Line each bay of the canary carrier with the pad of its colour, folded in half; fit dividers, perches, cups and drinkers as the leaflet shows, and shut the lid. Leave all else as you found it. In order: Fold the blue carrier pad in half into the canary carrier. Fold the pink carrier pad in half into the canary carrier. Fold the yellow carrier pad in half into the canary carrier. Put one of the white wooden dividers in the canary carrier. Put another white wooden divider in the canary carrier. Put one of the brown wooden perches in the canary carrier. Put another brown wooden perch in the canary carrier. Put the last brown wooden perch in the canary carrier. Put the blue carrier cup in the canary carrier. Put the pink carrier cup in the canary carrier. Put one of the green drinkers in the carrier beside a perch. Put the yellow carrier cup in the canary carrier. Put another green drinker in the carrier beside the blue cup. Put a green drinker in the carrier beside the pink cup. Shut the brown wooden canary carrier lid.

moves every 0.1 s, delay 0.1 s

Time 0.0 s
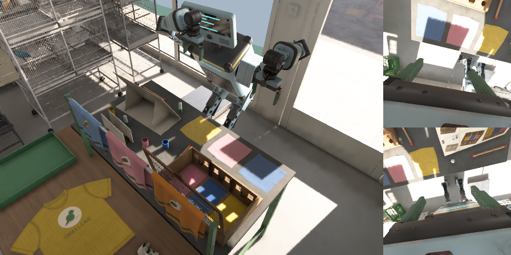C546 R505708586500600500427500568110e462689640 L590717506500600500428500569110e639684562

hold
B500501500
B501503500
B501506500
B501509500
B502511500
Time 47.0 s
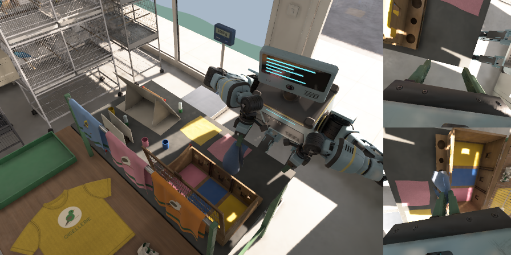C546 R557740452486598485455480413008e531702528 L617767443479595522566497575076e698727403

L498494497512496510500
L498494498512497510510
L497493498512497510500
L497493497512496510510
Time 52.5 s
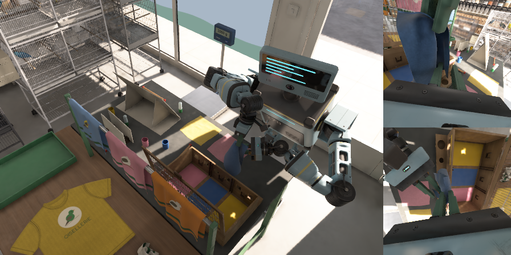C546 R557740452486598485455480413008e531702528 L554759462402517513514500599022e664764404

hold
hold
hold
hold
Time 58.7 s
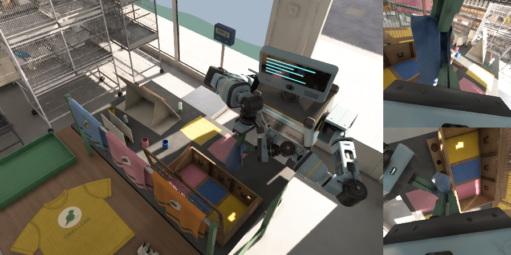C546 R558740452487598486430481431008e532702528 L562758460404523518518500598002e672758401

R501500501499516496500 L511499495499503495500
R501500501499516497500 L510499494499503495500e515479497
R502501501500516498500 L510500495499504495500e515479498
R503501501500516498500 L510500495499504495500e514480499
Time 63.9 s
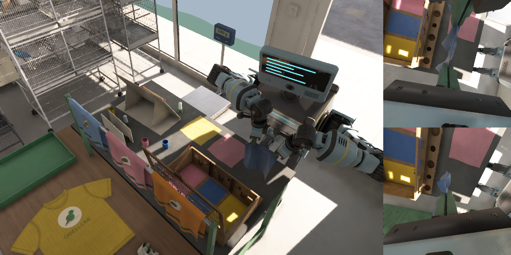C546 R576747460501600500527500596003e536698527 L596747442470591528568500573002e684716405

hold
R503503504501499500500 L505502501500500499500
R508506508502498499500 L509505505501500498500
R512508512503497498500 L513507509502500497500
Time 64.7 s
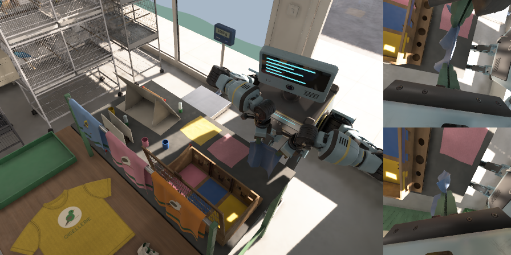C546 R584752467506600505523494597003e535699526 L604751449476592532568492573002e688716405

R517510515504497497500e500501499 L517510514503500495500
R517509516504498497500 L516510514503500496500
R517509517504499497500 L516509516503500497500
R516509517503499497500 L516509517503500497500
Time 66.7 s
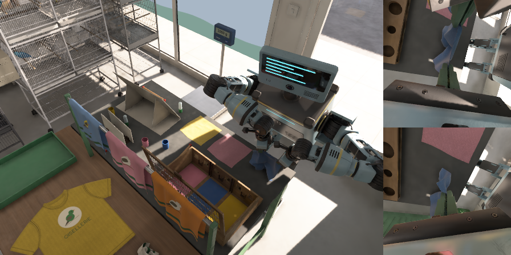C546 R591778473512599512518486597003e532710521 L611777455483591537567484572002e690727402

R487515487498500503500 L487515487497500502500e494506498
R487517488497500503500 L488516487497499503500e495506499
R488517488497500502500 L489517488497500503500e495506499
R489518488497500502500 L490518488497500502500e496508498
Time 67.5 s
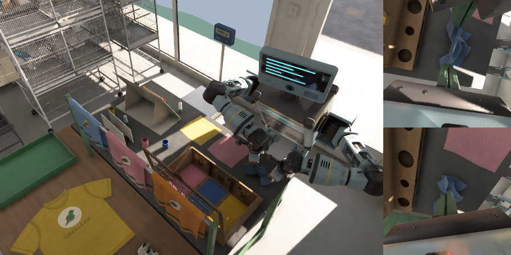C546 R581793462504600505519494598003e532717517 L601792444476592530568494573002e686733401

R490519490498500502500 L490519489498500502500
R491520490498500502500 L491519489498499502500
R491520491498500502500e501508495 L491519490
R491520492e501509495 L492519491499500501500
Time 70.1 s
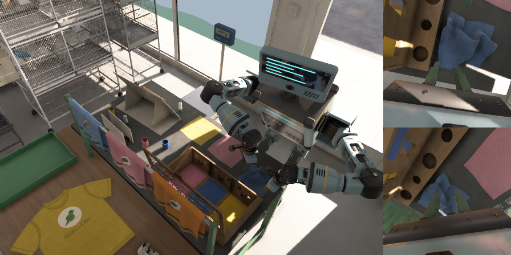C546 R573791459500600500477500597036e528719520 L595800433474593524568500573036e683737400

R499494508500482501500e497496506 L502492498
R499494508500482500500e498496505 L503492499
R500494508500482500500 L504492499499500499500
R500494508500483500500 L504493499498501498500
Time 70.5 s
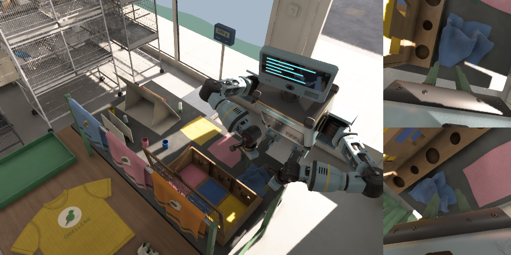C546 R573789463500600500451500587039e527718523 L597797433474594523568500573036e684736400

R499494508500483500500 L504493499498501498500
R499495508500482500500 L505493500498500498500e502492501
R499495508500482500500 L506493501498500498500e502492501
R500494508500482500500 L506493501498500498500e501494501
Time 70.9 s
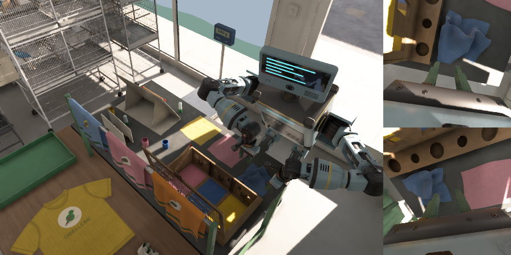C546 R572786466500600500429500571039e525718525 L599794432478595520568501573036e685733400

R500494507500482500500 L505493501498500497500e499493501
R499495508501483500500 L506494501498500497503
R499495508500482500500 L506494501498501498500
R500495507500482501500 L506494501497501498500
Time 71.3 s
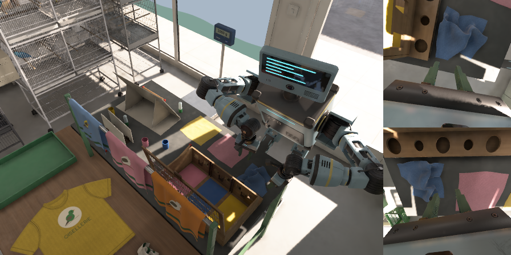C546 R572784470500600500413500549039e523718528 L601791433481597518569500573039e685730401

R500495505500482501500 L506493501497500497500
R501496503500483500500 L506493501498500497500
R501498503500483500500e499500502 L505494502498501497500
R501498503500482500500 L506494501497500497500
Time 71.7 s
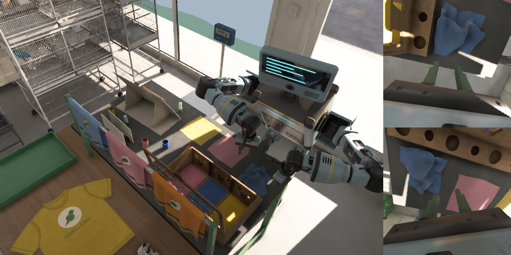C546 R572782472500600500403500523039e521719530 L604788433485598514569500572039e685728401

R501497503500482500500 L506493501497500498500
R501497503500482500500 L506493501498501498500
R501498503500483500500 L506494502498501497500
R501498503500482500500 L506494502498500497500
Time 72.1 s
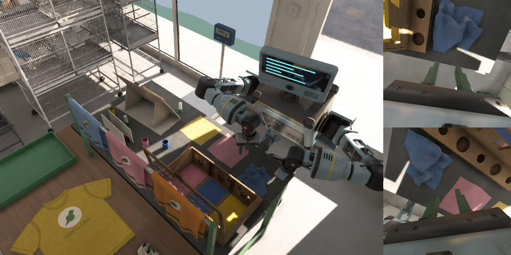C546 R573780473500600500400500495039e521720531 L607785434489599510570501572039e685726402

R500498503500482500500e500499501 L505494501498500497500
R501497503500483501500 L506493501497500497500
R501497502500483501500 L506493501497500497500
R501498502500482500500 L506494501498501497500
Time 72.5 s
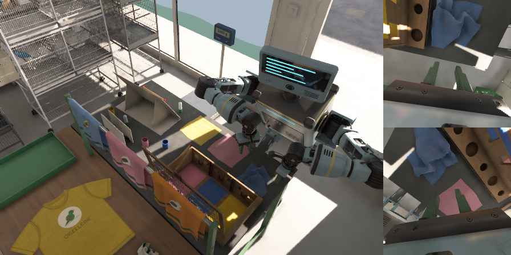C546 R573779474500600500405500469039e520720531 L609782435493600506570500572039e684723402

R501498503500482500500 L506494501498501498500
R500497503500482500500 L506493501497500498500
R501497503500482500500 L506493501497500497500
R501498503500483500500 L506494502498500497500
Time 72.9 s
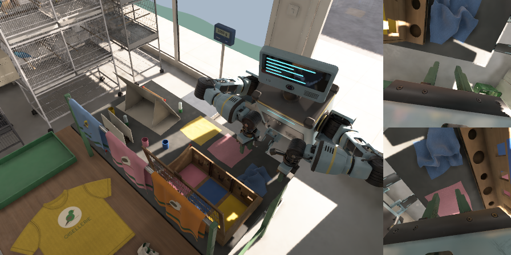C546 R573778475500600500417500444039e520721531 L612779435497600502570501571039e684721403

R501498502500487500500 L505495501498500498500e500494502
R501498501500491500500 L503496501e500492503
R500499501500495500500 Le500497501
hold
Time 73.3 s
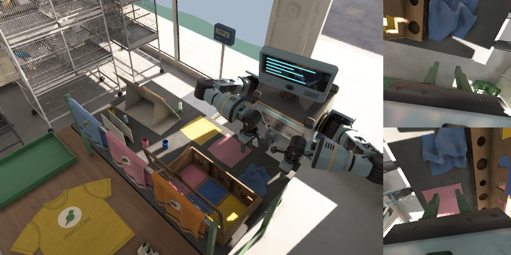C546 R574777476500600500429500430039e519722532 L614777436499600500570500571039e684718404

hold
hold
R504506500500500500497 L499505504500500500497
R508512500499500499487e501502497 L497512509501500501487
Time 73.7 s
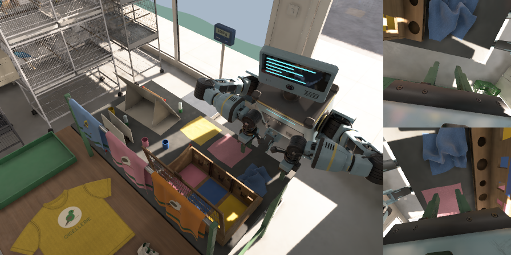C546 R573778476500600500429500429038e519722532 L613777436499600500570501571038e684718404

R512518500498499498500 L494518514502500501500
R514521500498499498491 L493521517502499502491
R515523500498499498500 L493522518502499503500
R515523500497499498492 L493523518502499503492e487505499
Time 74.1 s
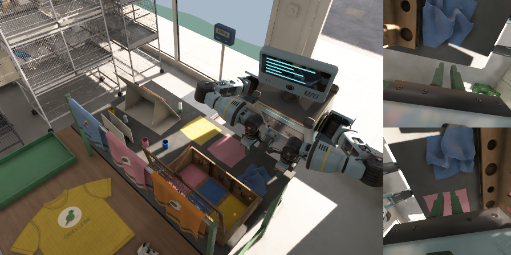C546 R579786476503600498430500429017e520725529 L611786442497600502570500572017e680721403

R516524500497499497500 L493523518502499502500e485506499
R515524500498499497493 L493523518502499502492e484509499
R513524500498499498500 L494524517503499502500
R512524499 L494525515502499502500
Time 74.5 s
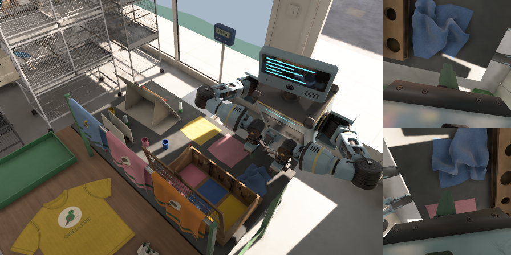C546 R585796476506600494431500427000e520732526 L608796450494600506569500573000e673724403

R508526499499499499500 L495527510
R504527499 L497527505
R502521499 L498522502
R502515499e501505497 L499516501
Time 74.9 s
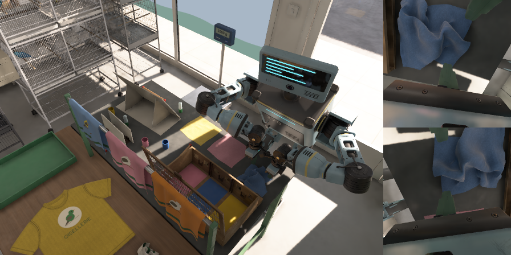C546 R589808476508599493432500427000e521739523 L606807454493599507568500573000e667731402

R501509500 L499510500
R500506500 L500506500e498502500
R499504500 L500504500e499499500
R500504500 L500504500
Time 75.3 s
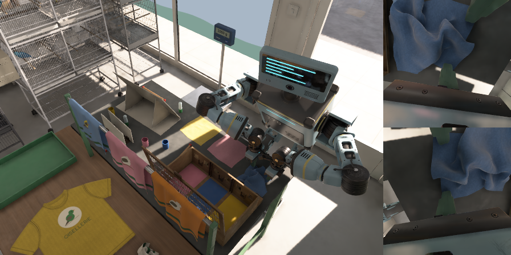C546 R589812476508599493432500427000e522741522 L606811454492599507568500573000e666734402

R502503503502500499500 L504503501501500499500
R503502506503500498500 L508501503502500497500
R504502507504500498500 L510501504502501496500
R505501508504500498500 L511501504502501496500
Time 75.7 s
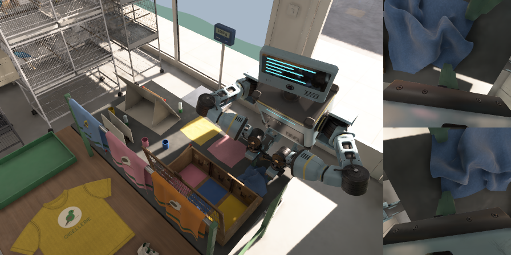C546 R590812477509599495432503427000e522741522 L608812455495599509568497573000e666734402

R506501509504499498500 L512501504503500496500
R505501508504499498500 L512501504503500496500
R505501508505500498500 L511501505502500496500
R505501508505500498500 L511501505502500496500
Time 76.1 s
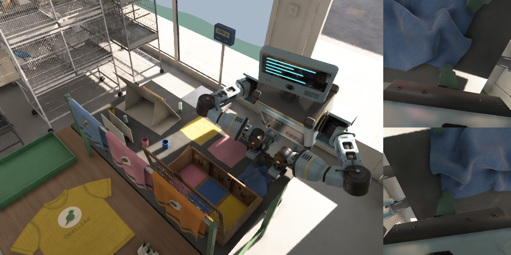C546 R591812480512599500433508427000e522742522 L612812456500599512568492573000e668735401

R505501508504500498500 L512501505502501496500
R505501508504500498500 L512501504503501496500
R505501508505500497500 L511501504503500495500
R505502507504499497500 L511501504502500495500
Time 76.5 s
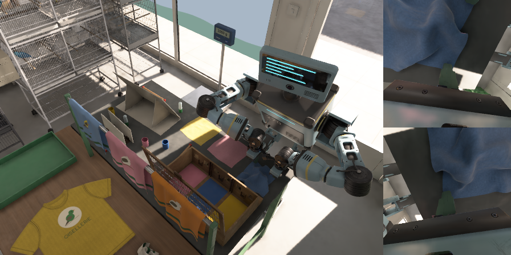C546 R593812483514599506433514427000e522743521 L616812458505599515568486572000e669735401

R505502508504499498500 L511501505502500496500e500497500
R506502509505500498500 L512501505503500496500e504499499
R506502509505500498500 L512501505503500496500
R506502508504500498500 L511501504502500496500
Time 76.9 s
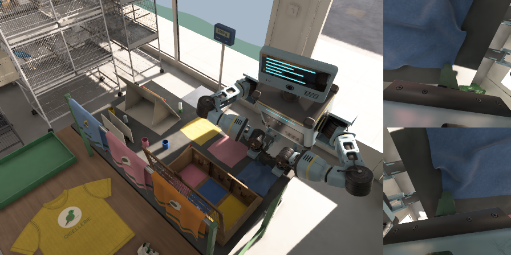C546 R595812486517598512434520428000e522744521 L621812460510598518567480571000e670735401

R506502508504500498500 L510501506502500496500
R506502509505499497500 L509501507502500496500
R507502508505499497500 L508501508503501496500
R507502507504500498500 L508501508503501496500
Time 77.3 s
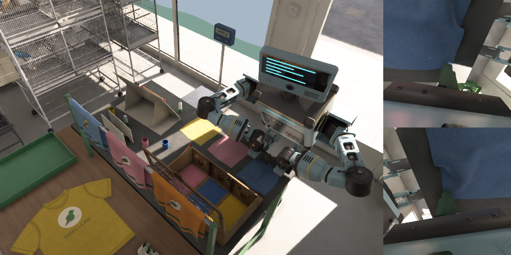C546 R597812488520597517435526429000e522745521 L624812462515597521566475571000e670735401

R505502505503500499500
R503502504 L503502503501500498500
hold
hold
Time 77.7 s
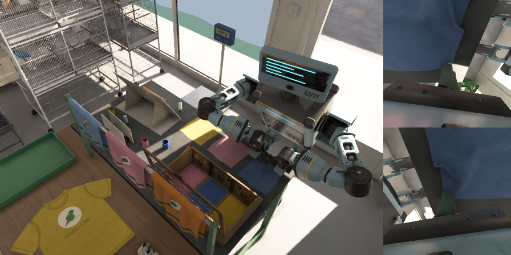C546 R598812489520596520435528430000e523746520 L625811463518596522566471570000e670736401

R501502503 L503502500
R500502503 L505502499
R500502504 L506502498
R499502504 L505502497
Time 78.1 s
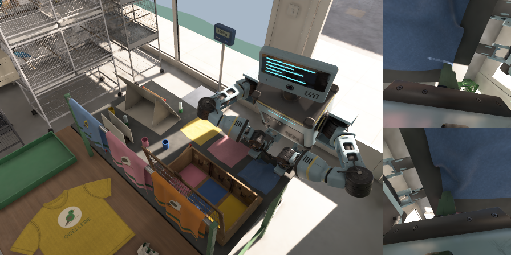C546 R598812490521596520435529430000e523746520 L626811463518596523566471570000e670736401

L505502497
R499502503 L505502497
hold
R499501502501500500510 L502501498499500500510
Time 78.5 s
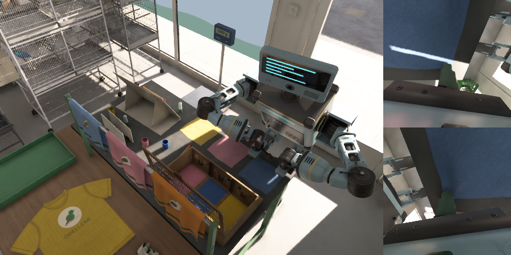C546 R598812490521596520435529430000e522746521 L627811462518596523566471570000e673736401

R498497501500500500506 L501496498499500500506
R498492499500500501509 L499491498499500500510
R496488495498500502500 L494487496498500501500
R494486492497500503512 L490486495496500503510e497486502
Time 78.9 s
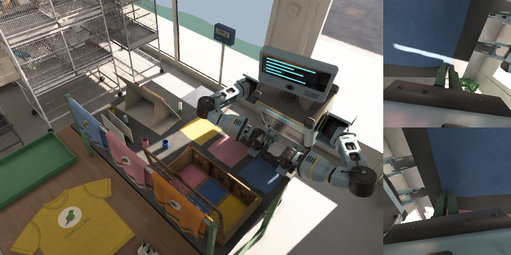C546 R597809490520596519435528430008e522745522 L627809461518596522566472570010e673735401

R490489488496500505500 L484490494495500505500e493485503
R487494483494500506509e503485497 L479494493493500506509e489490502
R487497481493500507500 L478497491493500505500e487493503
R487497481493500507510 L478497491493500506509
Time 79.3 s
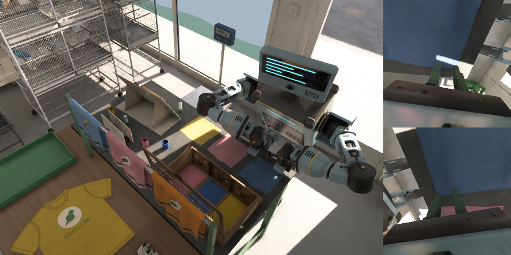C546 R592805484513598512433517428027e522740521 L620805458510599513568483572028e670730402

R487497482494500507500 L478497491492500506500
R487497482494500507504 L478497492493500506504
R489498486495500506500 L482498494495499505500
R492498491496500504500 L488498496496500503500
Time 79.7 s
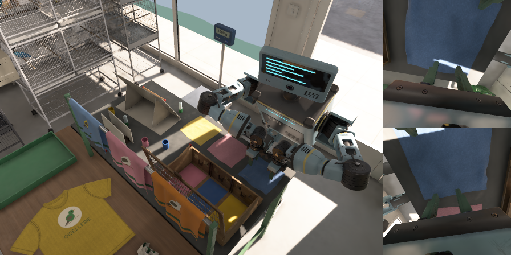C546 R588804477504600503432505427041e524736520 L611804455503600504568495573041e665727403

R496499495
hold
L500500499
R501500500
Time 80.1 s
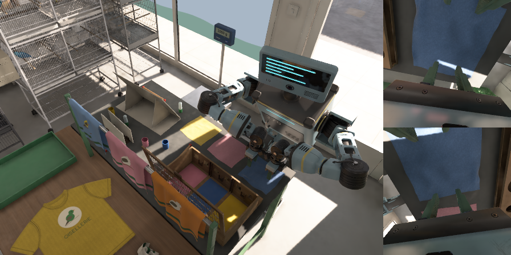C546 R585804474500600500432500427041e524735520 L608803454500600500568500573041e662727404

hold
hold
R500506500 L499506499
R499512499 L498512498
R499515499 L498516498
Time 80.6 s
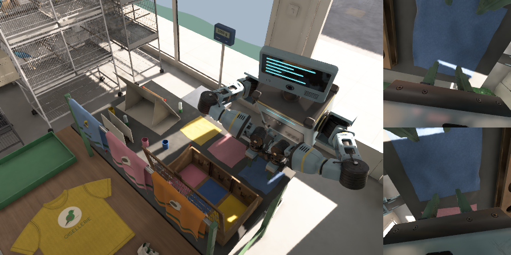C546 R586805474500600500432500427041e524735519 L608804453500600500568500573041e662727404

R500515500 L500515499
R500512500 L500512500
R500508500 L500508501
R500506500 L500506500
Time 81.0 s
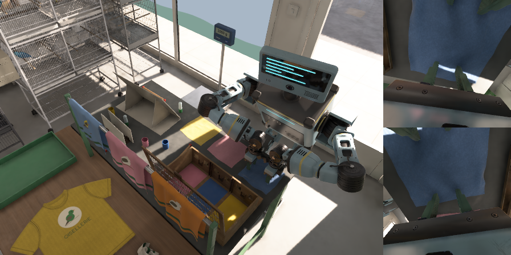C546 R585811474500600500432500427041e524739519 L607810453500600500568500573041e661731403

R500505500 L500504500
R500503500 L500503500
R500503500 L500503500
hold
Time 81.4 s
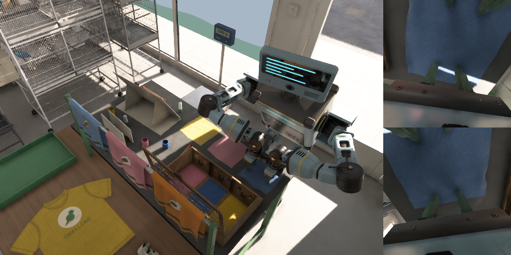C546 R585812474500600500432500427041e524740519 L607812453500600500568500573041e661732403

R500504500500500500490 L500502500500500500490
R500504500500500500490e501498499 L500502500500500500490
R500503500500500500490 L500502500500500500490
R499503500500501500490 L500502499500500500490
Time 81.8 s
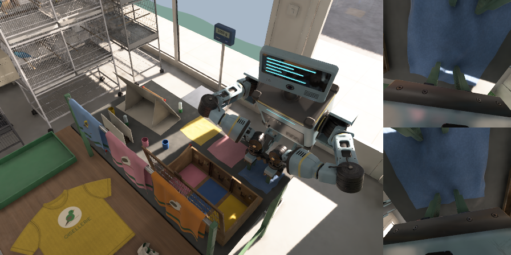C546 R586812474500600500432500427032e524740518 L607812453500600500568500573031e661732403

R499503500500501500490 L500502499500500500490
R499503500500500500490 L500502499500500500490
R499503500500500500490 L500502500500500500490
R499503500500500500493 L500502500500500500494
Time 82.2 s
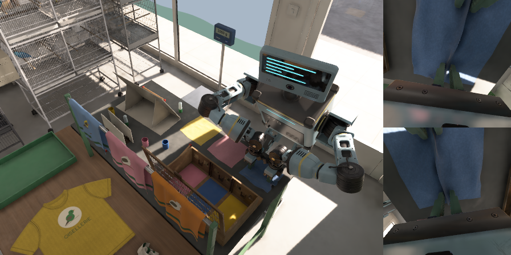C546 R585812474500600500432500427011e525739518 L607812453500600500568500573012e661732403

R499503500500500500494 L500502500500500500494
hold
L499502499500500500495
hold
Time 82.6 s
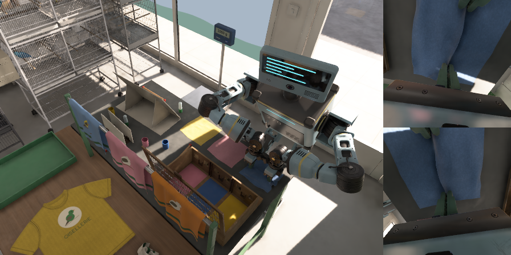C546 R586812474500600500432500427003e525739518 L607812453500600500568500573002e661732403

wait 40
R499498499 L500497499
R499493499 L500492500e500491502
R500485500 L499485501
R500480501 L500479501
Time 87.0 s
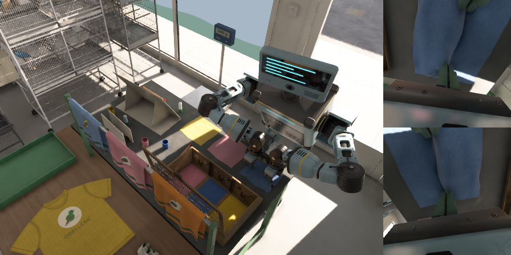C546 R585811474500600500432500427003e525738518 L607811453500600500568500573002e661731403

R501479500 L500478501
R501478499 L500479500
R500478500 L500479500
R500479500 L499479501
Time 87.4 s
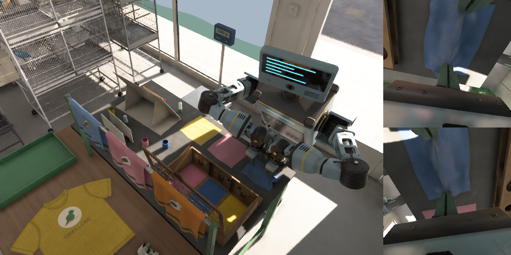C546 R586802474500600500432499427003e524733519 L607801453500600500568500573002e663726404

R500479500 L500479501
R500479500 L500478500
R500478499e501486503 L500478500e504486504
R500479499e501487503 L499479500
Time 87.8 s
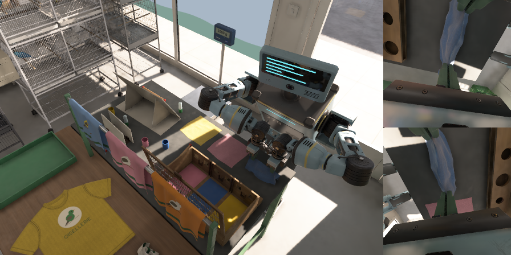C546 R586792474500600500432499427003e524729521 L607792453500600500568500573002e665721405

R500478499e501488503 L499479500
R499479499e500489504 L498479499
R498479498e501488504 L498479498
R498480498 L499479498
